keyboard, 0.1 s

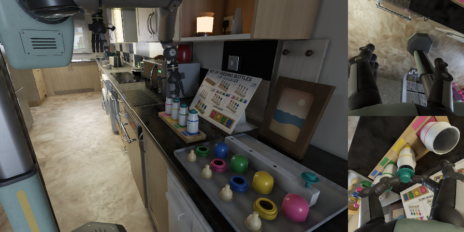R 14 273 941, 13 99 -9, 27 5 96, 18, tips 0 -20 129, 23 78 145, 0 16 130, -23 86 142. L -412 32 1103, 0 100 1, 63 1 -77, 126, tips 0 76 145, 23 -74 147, 0 -74 147, -23 -74 147. Base. Camera 1331, 0 37 93, 100 0 0

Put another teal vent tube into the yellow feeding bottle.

R> a1 f2 w1 x15
